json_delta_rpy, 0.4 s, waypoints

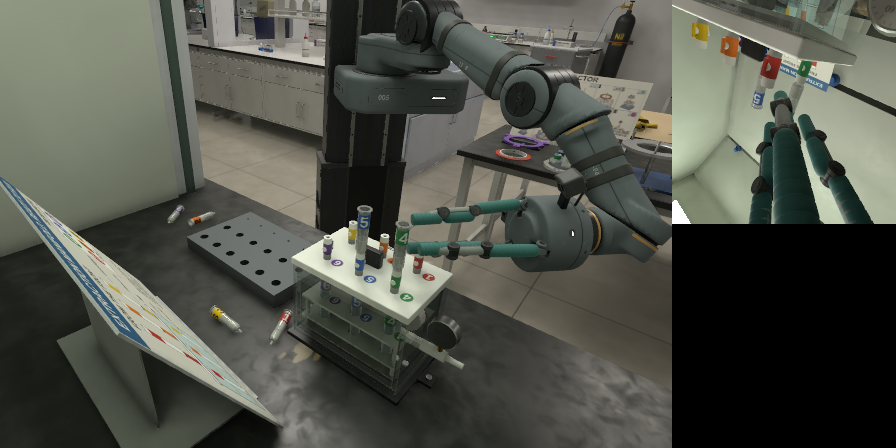R 647 -103 227, -3 -100 -1, 51 -1 -86, 34. Camera 1062 -300 485, -86 17 -48, 17 98 5

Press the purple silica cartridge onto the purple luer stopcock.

{"arm": {"position": {"x": -54.0, "y": 23.4, "z": 11.4}, "rotation": {"roll": 6.8, "pitch": -7.3, "yaw": -8.4}}}
